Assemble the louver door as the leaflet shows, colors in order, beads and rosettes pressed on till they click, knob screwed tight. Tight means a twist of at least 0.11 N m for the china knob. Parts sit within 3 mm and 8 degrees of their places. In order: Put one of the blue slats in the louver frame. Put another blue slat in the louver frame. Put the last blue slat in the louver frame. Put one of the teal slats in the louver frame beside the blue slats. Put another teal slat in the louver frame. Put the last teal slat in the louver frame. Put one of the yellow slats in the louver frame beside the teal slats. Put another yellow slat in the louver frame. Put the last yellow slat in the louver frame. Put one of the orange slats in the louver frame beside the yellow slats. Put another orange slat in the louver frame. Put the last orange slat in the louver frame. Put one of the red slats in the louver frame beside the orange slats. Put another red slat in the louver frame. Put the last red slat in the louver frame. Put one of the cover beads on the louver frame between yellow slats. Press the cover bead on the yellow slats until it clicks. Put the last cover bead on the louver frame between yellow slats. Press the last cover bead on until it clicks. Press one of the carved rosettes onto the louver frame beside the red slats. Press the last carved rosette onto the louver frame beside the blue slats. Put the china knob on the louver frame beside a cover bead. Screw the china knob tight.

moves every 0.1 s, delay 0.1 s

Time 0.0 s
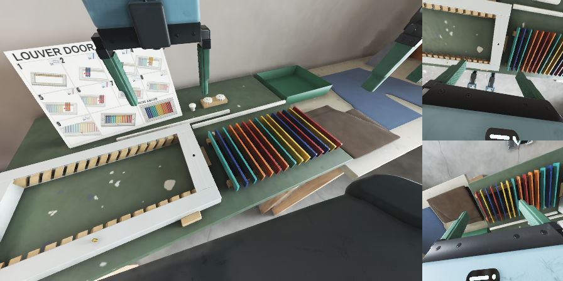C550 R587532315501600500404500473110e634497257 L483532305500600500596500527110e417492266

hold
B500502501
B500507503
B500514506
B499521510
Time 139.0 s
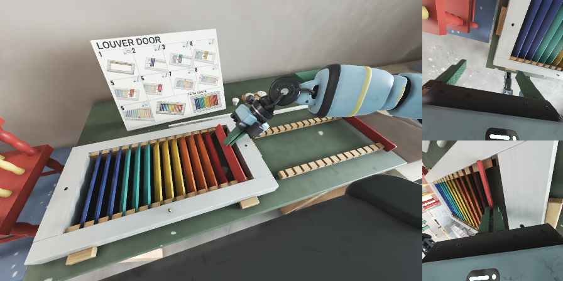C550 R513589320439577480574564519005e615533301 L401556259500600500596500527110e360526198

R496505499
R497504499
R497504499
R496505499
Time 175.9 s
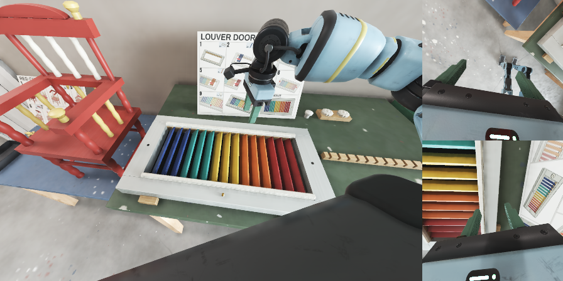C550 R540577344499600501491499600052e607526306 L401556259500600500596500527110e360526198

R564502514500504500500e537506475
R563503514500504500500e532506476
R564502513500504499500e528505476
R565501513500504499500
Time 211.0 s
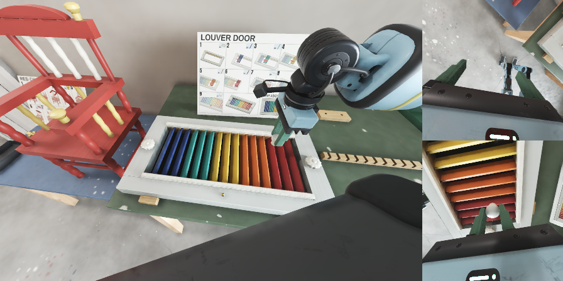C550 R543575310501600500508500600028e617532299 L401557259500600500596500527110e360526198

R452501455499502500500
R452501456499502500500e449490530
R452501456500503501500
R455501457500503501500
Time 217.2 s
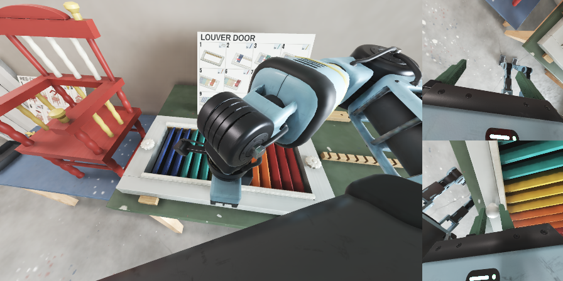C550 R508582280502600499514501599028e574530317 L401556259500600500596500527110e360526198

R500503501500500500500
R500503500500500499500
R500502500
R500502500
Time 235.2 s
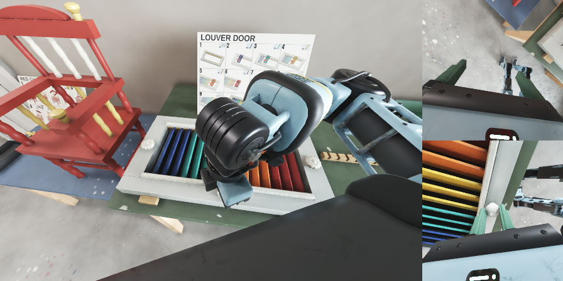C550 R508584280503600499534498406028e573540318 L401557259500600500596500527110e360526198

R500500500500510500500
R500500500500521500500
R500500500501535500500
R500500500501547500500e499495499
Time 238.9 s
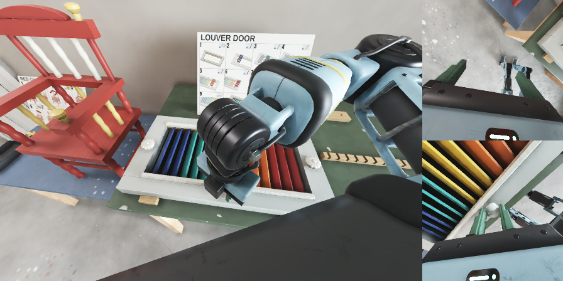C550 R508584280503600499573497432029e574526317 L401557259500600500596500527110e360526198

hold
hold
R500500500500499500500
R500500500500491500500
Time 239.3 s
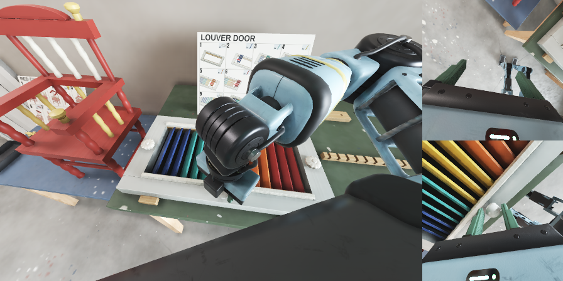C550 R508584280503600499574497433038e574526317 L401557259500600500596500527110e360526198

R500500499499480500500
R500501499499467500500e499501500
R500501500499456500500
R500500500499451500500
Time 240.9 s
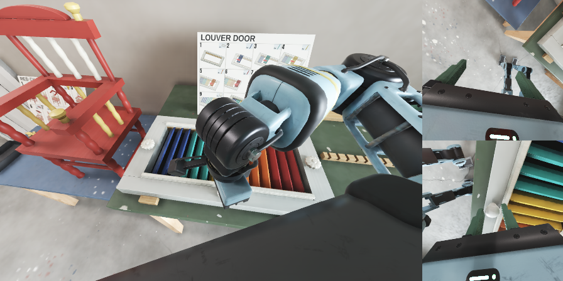C550 R508584280503600498461503592038e574533318 L401557259500600500596500527110e360526198

R500500500499450500500
R500500500499449500500
R500500500499449500500e499503500
R500500500498450500500
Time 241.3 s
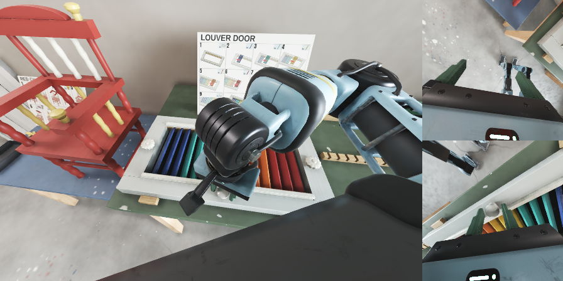C550 R508584280503600499405503530038e573536318 L401557259500600500596500527110e360526198

R500500500498449500500
R500500500499448500500e499502500
R500500500499449500500
R500500499499450500500
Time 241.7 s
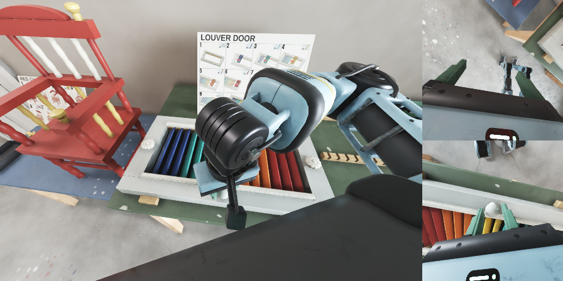C550 R508584280503600499412502453038e573537318 L401557259500600500596500527110e360526198

R500500500499449500500
R500500500499448500500e499502500
R500500500499450500500
R500500500499459500500
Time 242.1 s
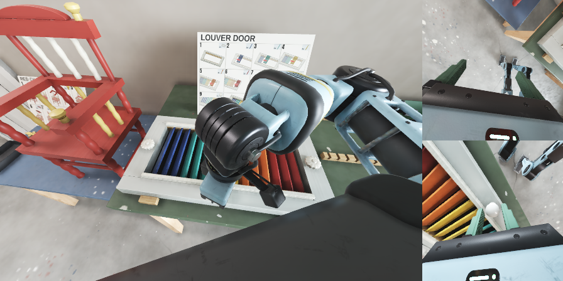C550 R508584280503600499469500405038e573539318 L401557259500600500596500527110e360526198

R500500500499469500500
R500500500499482500500
R500500500500494500500
R500500500500499500500
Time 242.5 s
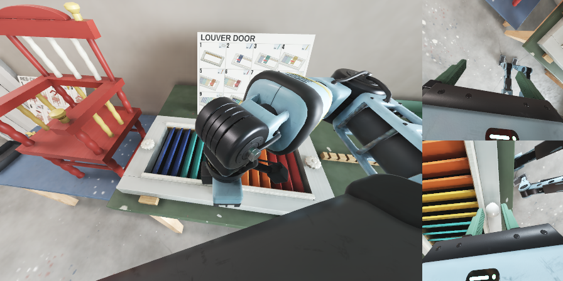C550 R508584280503600498499498400038e573540318 L401557259500600500596500527110e360526198

R500500500500500500462
hold
hold
hold
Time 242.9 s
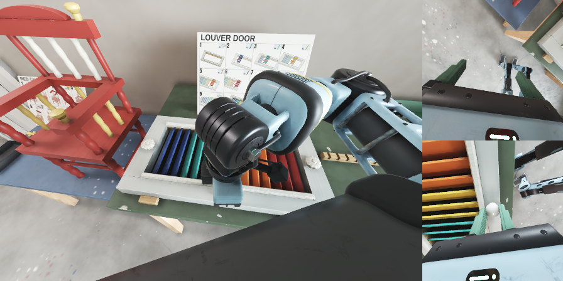C550 R508584280503600498499499400028e573540318 L401557259500600500596500527110e360526198

hold
R500500500500509500500
R500500500501521500500
R500500500501535500500e501494500
R500500500501547500500
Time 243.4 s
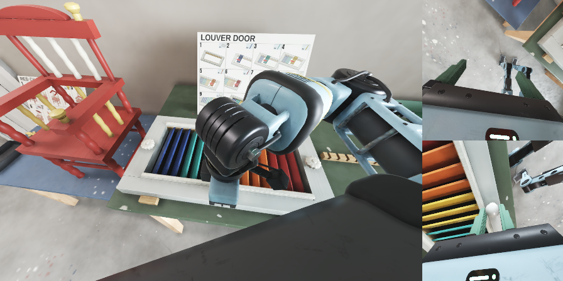C550 R508584280503600498469499405028e573539318 L401557259500600500596500527110e360526198

R500500500502552500500
R500500500502552499500
R500500500502553499500e498493500
R500500500502554499500
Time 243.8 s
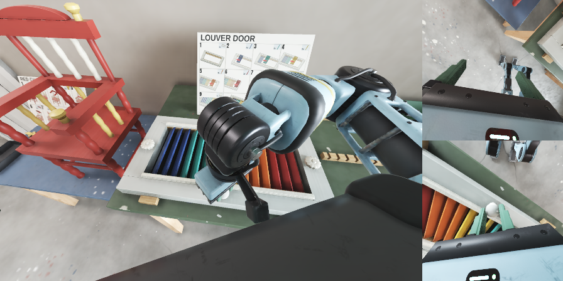C550 R508584280502600498415501447028e574539318 L401557259500600500596500527110e360527198

R500500500502553498500
R500500500501553498500e497492500
R499500500501554499500
R499500500501553499500
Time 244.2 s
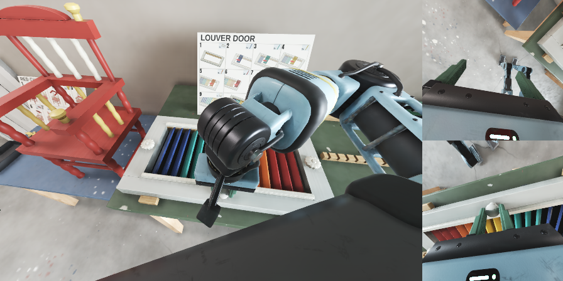C550 R508585280502600499407503536028e574536318 L401557259500600500596500527110e360527198

R499500500501553499500
R499500500501553499500e498493500
R499500500501554499500
R499500500501553500500
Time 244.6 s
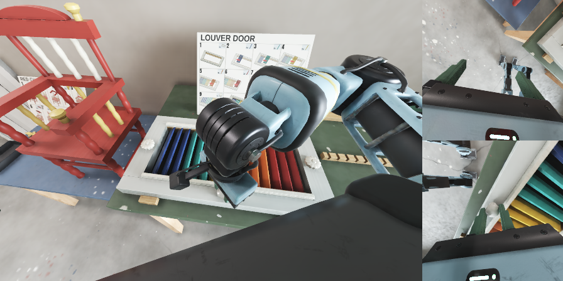C550 R508584280503600499453503588028e574534318 L401557259500600500596500527110e360526198

R499500500502554500500
R499500500502554500500e501492500
R499500500502553500500
R499500501503554500500
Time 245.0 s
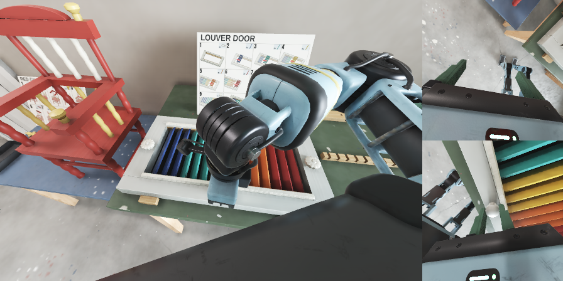C550 R508585280503600497541502591028e575532318 L401557259500600500596500527110e360527198

R499500501503553499500
R499500501502552499500e497491499
R499500501502544499500
R499500501502534498500
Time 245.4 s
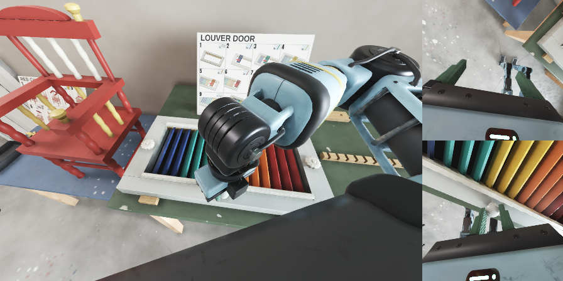C550 R508585280502600497590500544028e575530317 L401557259500600500596500527110e360527198

R499500501501519498500
R499499501501507499500
hold
hold
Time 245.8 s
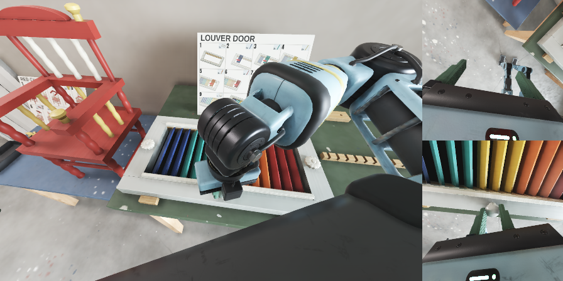C550 R508585280502600498598498521028e575529317 L401557259500600500596500527110e360527198

R499499501501506499500
R499499501501513499500
R499499501501520499500
R499499501501525499500
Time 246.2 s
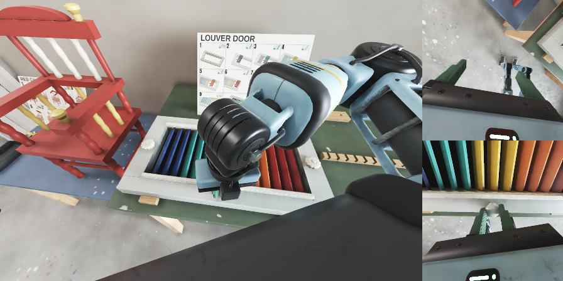C550 R508585280502600498600498502028e575529317 L401557259500600500596500527110e360527198

R500499501501523499500
R500499501501517499500
R500499501500509499500
R500499501500503499500
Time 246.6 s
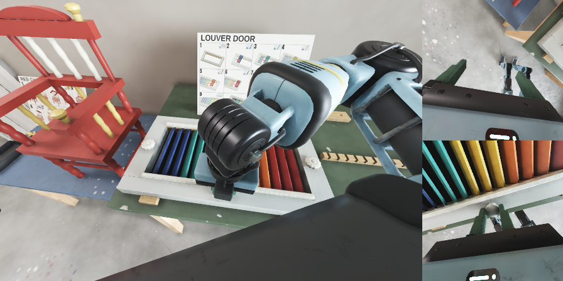C550 R508585280502600498597498477028e575528317 L401557259500600500596500527110e360527198

hold
hold
R500499501500500499522
hold
hold
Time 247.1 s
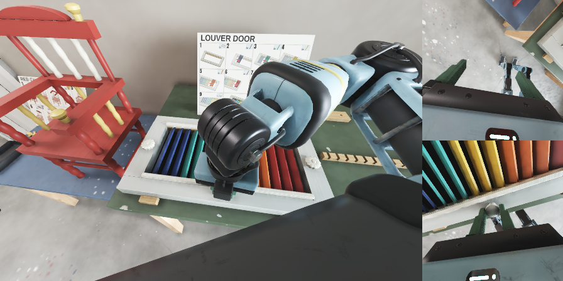C550 R508585280502600498597497477044e575528317 L401557259500600500596500527110e360527198

hold
R500495500
R500484500
R509475501e511482496 Le500500499
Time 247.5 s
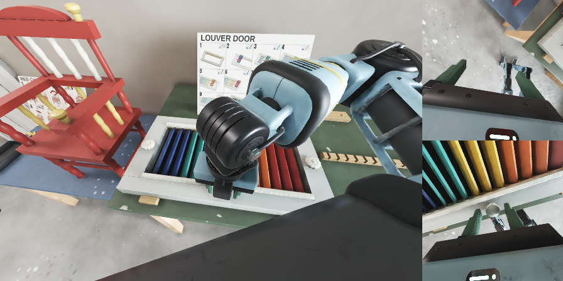C550 R508583280503600498597497477050e574526317 L401557259500600500596500527110e360527198

R525470502
R538468503
R543466504
R543468505
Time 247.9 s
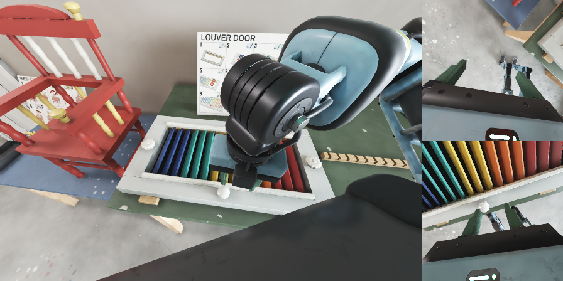C550 R520569282503600499597497477050e592519312 L401557259500600500596500527110e360526197

R540470504
R533476503
R524483503
R514490502
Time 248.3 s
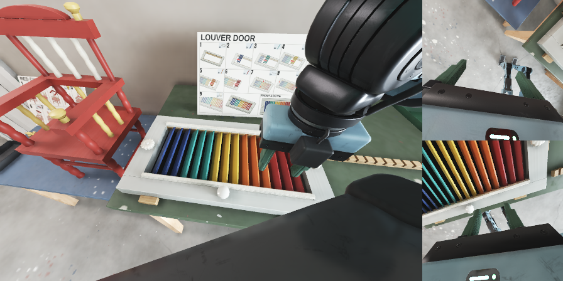C550 R536557283503600499597497477050e608517303 L401557259500600500596500527110e360526197

hold
hold
hold
hold
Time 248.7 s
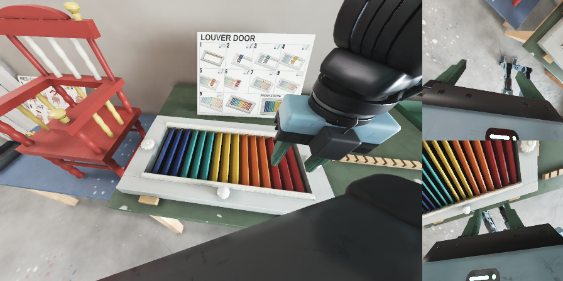C550 R539555283503600499597497477050e609517302 L401557259500600500596500527110e360526197

hold
hold
hold
hold
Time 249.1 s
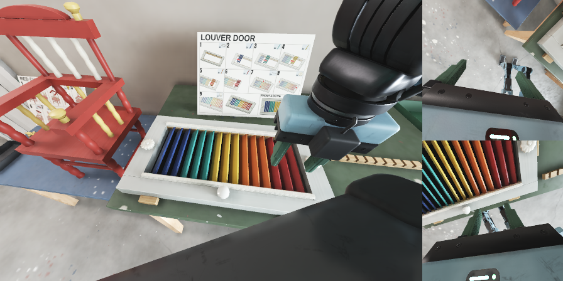C550 R538555283503600499597497477050e609517302 L401557259500600500596500527110e360526197

hold
hold
hold
hold
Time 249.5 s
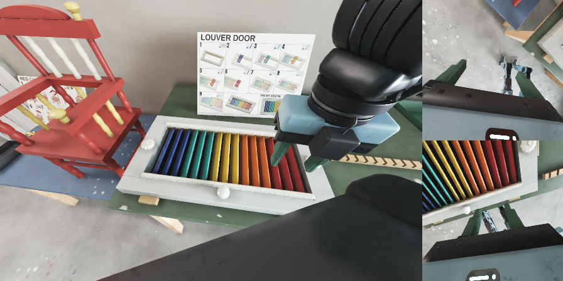C550 R538555283503600499597497477050e609517302 L401557259500600500596500527110e360526197

done
